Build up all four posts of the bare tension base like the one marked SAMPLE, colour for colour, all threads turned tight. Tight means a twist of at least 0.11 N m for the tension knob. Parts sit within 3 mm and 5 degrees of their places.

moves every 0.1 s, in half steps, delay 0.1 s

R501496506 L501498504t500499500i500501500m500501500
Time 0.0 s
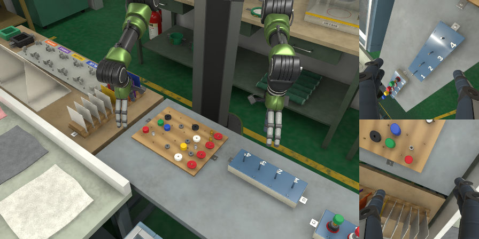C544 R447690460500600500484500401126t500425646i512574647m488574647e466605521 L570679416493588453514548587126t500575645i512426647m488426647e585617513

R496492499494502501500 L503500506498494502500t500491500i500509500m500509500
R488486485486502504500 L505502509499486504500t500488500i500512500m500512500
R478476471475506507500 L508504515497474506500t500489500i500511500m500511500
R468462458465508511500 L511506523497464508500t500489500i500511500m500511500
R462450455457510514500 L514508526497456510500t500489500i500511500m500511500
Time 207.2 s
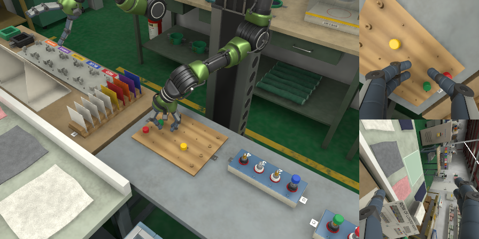C544 R379624498429544445465410473126t500425646i512574647m488574647e468635567 L479705454501600500400501505030t500524645i512477646m488476647e564639506

L403520559
L418520549
L438518538
L457518528
L474514518
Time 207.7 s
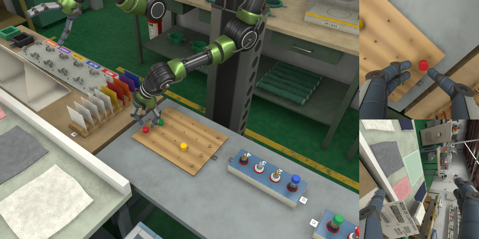C544 R379625498429544445465410473126t500425646i512574647m488574647e468635567 L462709464500600500400500505030t500524645i512477646m488476647e554636505

L487510510
L495506505
hold
hold
hold
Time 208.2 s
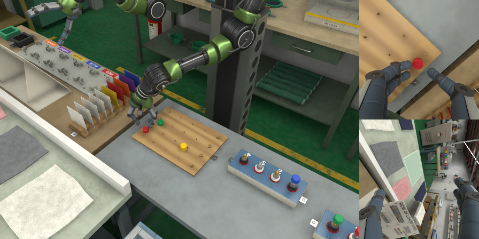C544 R379624498429544445465410473126t500425646i512574647m488574647e468635567 L460711465500600500400500505030t500524645i512477646m488476647e552635504

L504522501
L504546503
L504554503
L504544501
hold
L504512501
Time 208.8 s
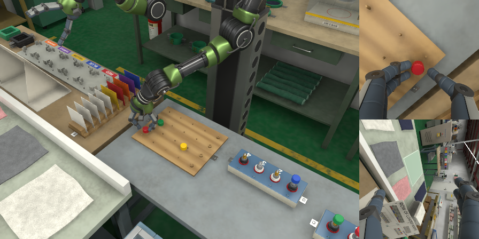C544 R379625498429544445465410473126t500425646i512574647m488574647e468635567 L460718465500600500400500505030t500524645i512477646m488476647e550634503

hold
hold
hold
Lt500496500i500504500m500505499
Lt500495500m500506499
Lt500495500i500504500m500506500
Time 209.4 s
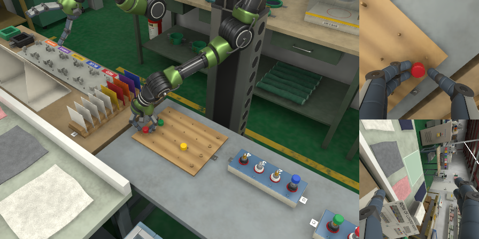C544 R379624498429544445465410473126t500425646i512574647m488574647e468635567 L460720465500600500400500505027t500522645i512479646m488479647e550634503

Lt500495500i500504500m500505500
Lt500495500i500504500m500505500
Lt500501500i500505500m500501500
Lt500497499i500502499m500502499
Lt500493497i500503498m500505498
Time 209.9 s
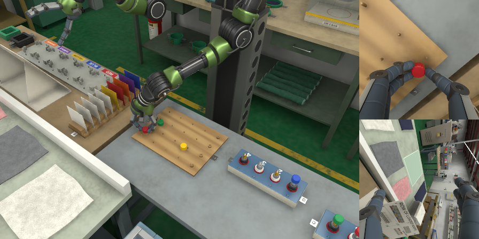C544 R379624498429544445465410473126t500425646i512574647m488574647e468635567 L460719465500600500400500505020t500520646i512483647m488483647e550634503

L504496499t500494498i500501499m500503499
L515478494i500502499m500504499
L532458484i500503499
L566450467500496500500
L596450451500490500500
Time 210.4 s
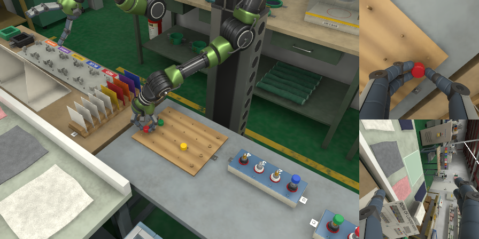C544 R379625498429544445465410473126t500425646i512574647m488574647e468635567 L463716464500600500400500505018t500518645i512482646m488483647e555636504

L621460440500484500500t500495498i500504499
L631468434500478500500t500494498m500505498
L634474432500474500500i500505499m500506498
L634476432500472498500
L634478430500472498500
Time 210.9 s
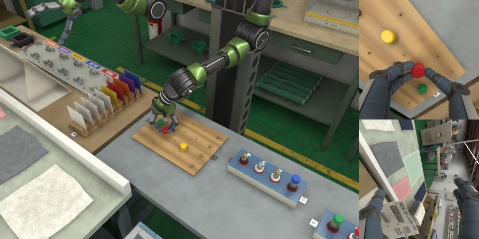C544 R379624498429544445465410473126t500425646i512574647m488574647e468635567 L487709451499600500400499492018t500518645i512482646m488483647e571640510

L634478432500474498500
L636478432500474498500
L636478430500474498500
L636478432500472498500
L634478430498472500500
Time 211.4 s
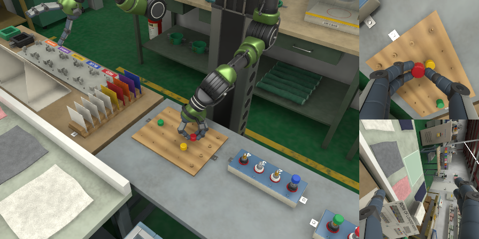C544 R379624498429544445465410473126t500425646i512574647m488574647e468635567 L514704437500600500404500473018t500518645i512483646m488483647e579641515

L634478432498472500500
L634478430500472498500
L634476430500472498500
L634478432500474498500
L627480435500476498500
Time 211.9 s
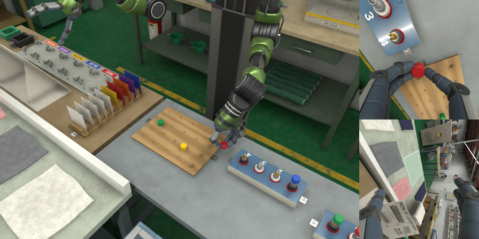C544 R379624498429544445465410473126t500425646i512574647m488574647e468635567 L538700425499600500410499456018t500518645i512483646m488483647e580641515

L617484440500478498500
L600490451
L583494459
L561500470
L542504478
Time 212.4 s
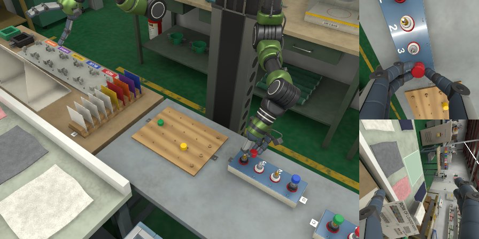C544 R379624498429544445465410473126t500425646i512574647m488574647e468635567 L562698412499600500417500445018t500518645i512483646m488483647e581641508

L525506489
L514506496
hold
hold
L502498500
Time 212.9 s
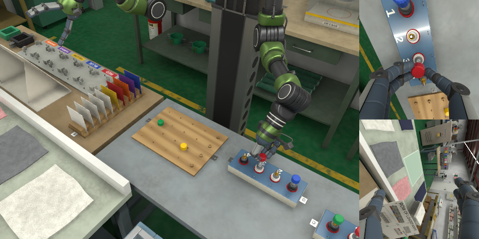C544 R379624498429544445465410473126t500425646i512574647m488574647e468635567 L567699410500600500417500445018t500518645i512483646m488483647e582640506

hold
hold
hold
L500498502
L499498504
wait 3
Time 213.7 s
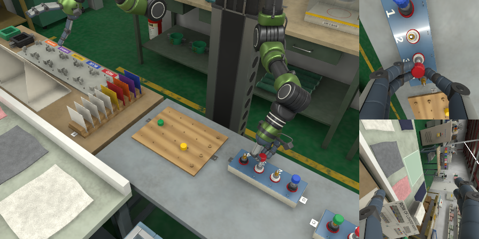C544 R379624498429544445465410473126t500425646i512574647m488574647e468635567 L567699410500600500417500445018t500518645i512483646m488483647e582640506

hold
L502504502
L502510502
L502514502
L500514502
L500514502
L500512502
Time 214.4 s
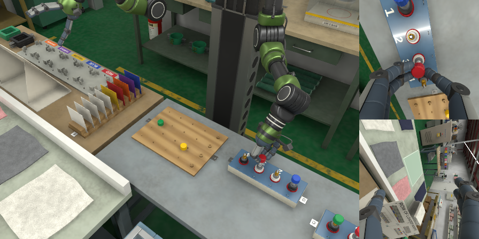C544 R379624498429544445465410473126t500425646i512574647m488574647e468635567 L567701410500600500417500445018t500518645i512483646m488483647e582640506

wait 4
Lt500497499i500503499m500503499
Lt500499500i500500501m500500501
Lt500501500i500498500m500498500
L500500502t500503500i500497500m500497500
Li500497500
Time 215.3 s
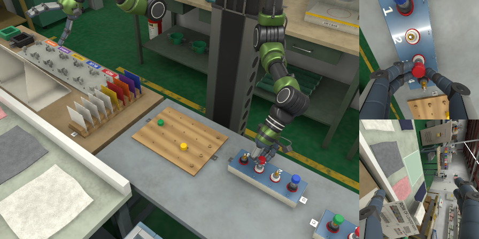C544 R379624498429544445465410473126t500425646i512574647m488574647e468635567 L567702410500600500417500445021t500520645i512481647m488482647e582640506

Li500498500m500498500
Lt500501500m500498500
Lt500501500i500499500m500498500
L511498509
L531496522
L517496538
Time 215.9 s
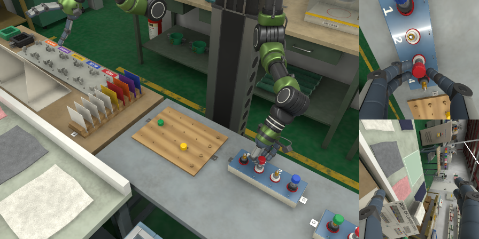C544 R379624498429544445465410473126t500425646i512574647m488574647e468635567 L568702411500600500417500445028t500524646i512479647m488479647e582640507

L471496552
L443500528t500493499
L449498468t500493499
L496498420t500498500
L554500406
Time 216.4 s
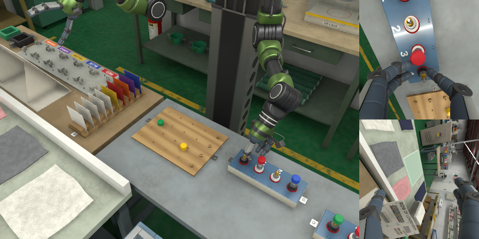C544 R379624498429544445465410473126t500425646i512574647m488574647e468635567 L562702412500600501417501445030t500522646i512470648m488479647e581640507

L578500445t500501500i500509498
L563500516496500501500i500510498
L510502577i500503500m500506499
L448498596m500502500
L424494554i500499500
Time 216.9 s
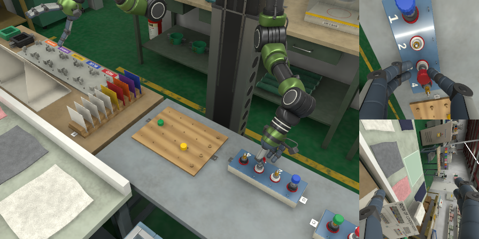C544 R379624497429544445466410473126t500425646i512574647m488574647e468635567 L569702412500600499417499444033t500529647i512479647m488479647e582641509

L442498485t500493499
L494496424
L554500406t500499500
L579500443i500508499
L563502516i500511498m500503499
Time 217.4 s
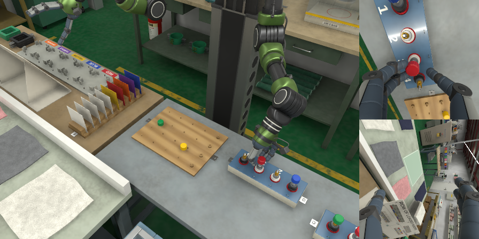C544 R379624499429544444465410473126t500425646i512574647m488574647e468635567 L566702407500600501417501444032t500522646i512474647m488472648e581640503

L510502575i500503499m500506498
L448498598m500502499
L424494554i500499500
L440498486t500493498
L494496424
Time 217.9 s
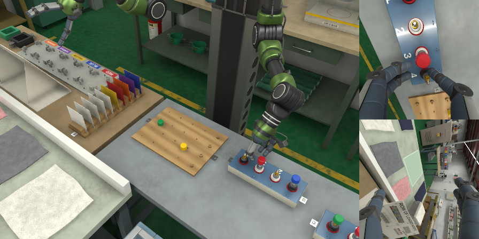C544 R379624498429544445465410473126t500425646i512574647m488574647e468635567 L562702415500600499417500445027t500523646i512479646m488479646e581641511

L556500406t500500499
L579500443i500508499
L563502516i500511499
L510502575i500503499
L448498596t500500501i500501500
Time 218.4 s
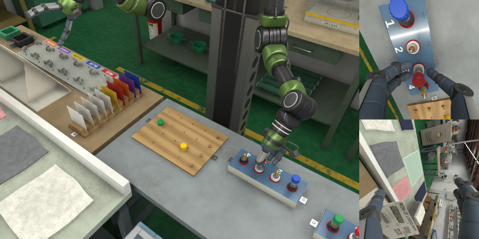C544 R379625496429544445466410473126t500425646i512574647m488574647e468635567 L571703409500600500417500444028t500524645i512480646m488478646e582640506

L424494554i500499500
L441498483t500493499
L494498424
L556500406
L579500443i500508499
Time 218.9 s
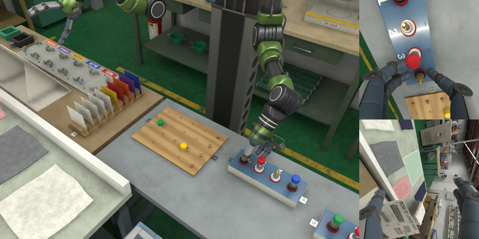C544 R379624499429544444465410473126t500425646i512574647m488574647e468635567 L564702409500600501417500444032t500522645i512470648m488476647e581640503

L563502516i500510498
L508502576i500503499
L448498598i500501500
L424494554
L442498485
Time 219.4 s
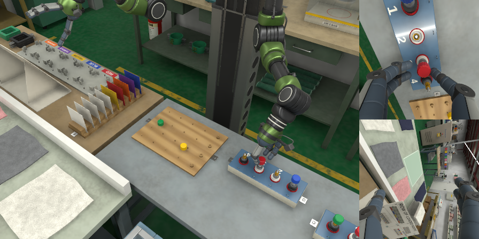C544 R379624497429544445466410473126t500425646i512574647m488574647e468635567 L565703415500600500417500445029t500524646i512479646m488478646e581641512

L494496422
L554500406
L579500443
L563502516i500510498
L510504575i500503499m500506499
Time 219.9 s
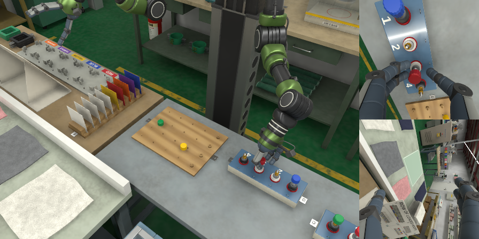C544 R379625497429544445465410473126t500425646i512574647m488574647e467635567 L571703406500600500417500444028t500522645i512478647m488477647e582640502

L448498598m500502500
L424494554i500499500
L442498485
L494496422
L556500406
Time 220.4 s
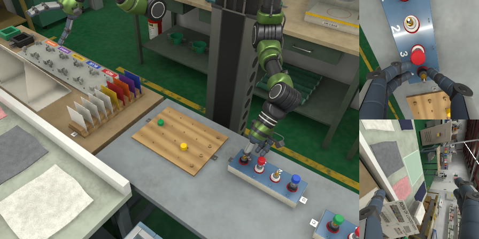C544 R379624499429544445465410473126t500425646i512574647m488574647e468635567 L562703412500600500417500444030t500522645i512471647m488479647e581640507

L579500443i500508499
L563502516i500511498
L510502575i500504500
L448498598i500501500
L424494554t500499500i500499500
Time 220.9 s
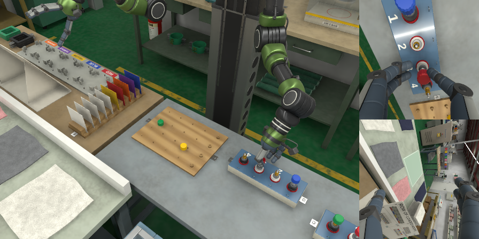C544 R380624497429544445466410473126t500425646i512574647m488574647e468635567 L569703412500600499417499444033t500529647i512479647m488478647e582641509

L440498486i500499500
L492496422
L554500406
L568502437i500508499
L534502496i500511498
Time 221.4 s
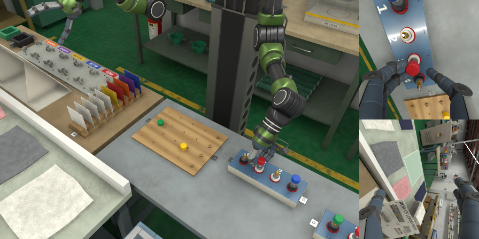C544 R379624498429544445465410473126t500425646i512574647m488574647e467635567 L568703406500600500417500444031t500522646i512476647m488473648e582639501

L495502537i500504500
L482498545i500501500
Li500499500
hold
hold
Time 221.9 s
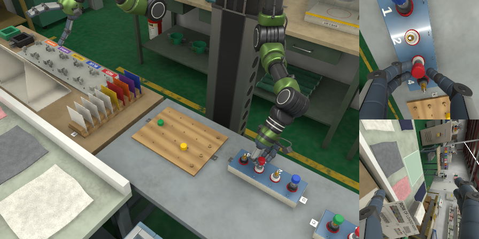C544 R379624498429544445465410473126t500425646i512574647m488574647e468635567 L567703410500600499417500445027t500522646i512479647m488478647e582640506

hold
hold
hold
hold
L503498504
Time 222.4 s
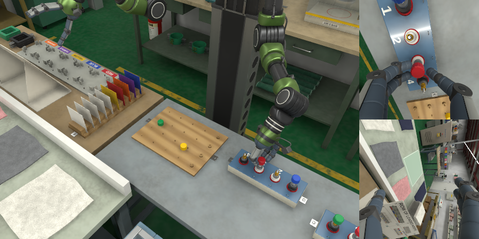C544 R379624497429544445465410473126t500425646i512574647m488574647e468635567 L567703410500600500417500445027t500522646i512478647m488479647e582640506

hold
L502500502
hold
hold
hold
Lt500495500i500504500m500504500
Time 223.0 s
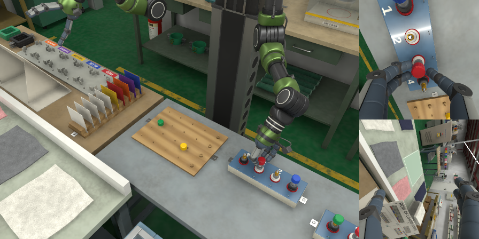C544 R379624498429544445465410473126t500425646i512574647m488574647e468635567 L567704410500600500417500445027t500522646i512478647m488479647e582640506

Li500505500m500505500
Lt500494500i500505500m500505500
Lt500499500i500505500m500505500
Li500505500m500501500
Lt500491497i500505498m500506498
Lt500483493i500510496m500512495
Lt500480491i500512494m500514494
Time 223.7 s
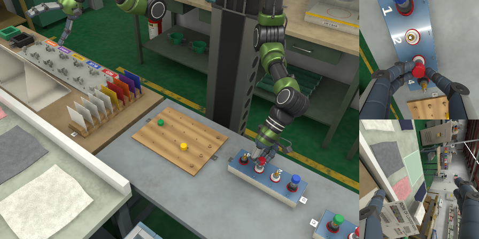C544 R379624498429544445465410473126t500425646i512574647m488574647e468635567 L567703410500600500417500445017t500518646i512484647m488483647e582640506

L500498502500502500500t500482492i500512495
L500498502500516500500i500513495m500514495
L500498502500532500500t500482492
L500498502500544500500
L500498502500548500500t500481491i500515494m500515494
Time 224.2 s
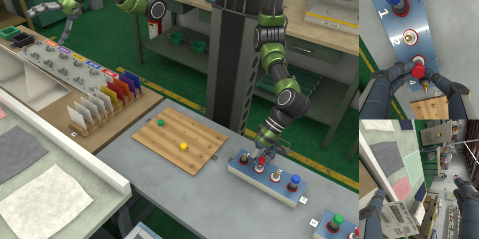C544 R379624498429544445465410473126t500425646i512574647m488574647e468635567 L567704410500600500412500453016t500517645i512484646m488484646e582640505

L501498504500550500500t500480491m500516494
L503496504500550500500
L503498504500542502500
L502498502500532502500
L502496502500524502500
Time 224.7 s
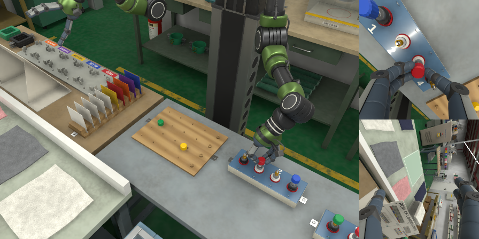C544 R379624498429544445465410473126t500425646i512574647m488574647e468635567 L567704410500600500401500485015t500516645i512484646m488484646e582639499

L500496502500520500500
L500498502500500500500
hold
hold
hold
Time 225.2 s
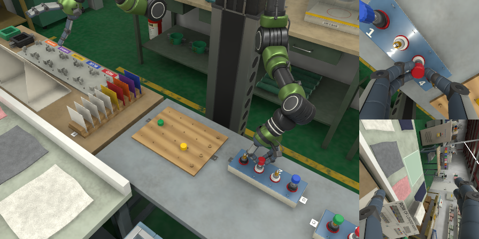C544 R379624498429544445465410473126t500425646i512574647m488574647e468635567 L567704410500600500401500488015t500516645i512484646m488484646e582639498

hold
Lt500481492m500515494
Lt500491497i500507498m500507498
Lt500501500i500499500m500500501
Lt500502500i500498500m500498500
Lt500502500i500497500m500497500
Lt500503500i500497500m500496500
Lt500504500i500496500m500495500
Lt500504500
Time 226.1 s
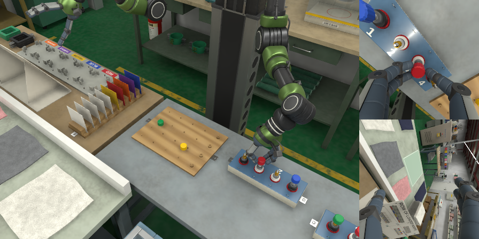C544 R379624498429544445465410473126t500425646i512574647m488574647e468635567 L567704410500600500401500488025t500521645i512479647m488479647e582639498

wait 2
Li500499500
L502484502
L502460502
L489436511
L469422526
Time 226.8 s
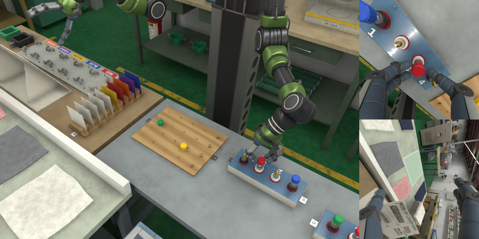C544 R379624498429544445465410473126t500425646i512574647m488574647e468635567 L567700410500600500401500488030t500524645i512477647m488477647e582639499

L441434546
L418460563
L401492577500498500500
L392510583
L390518583
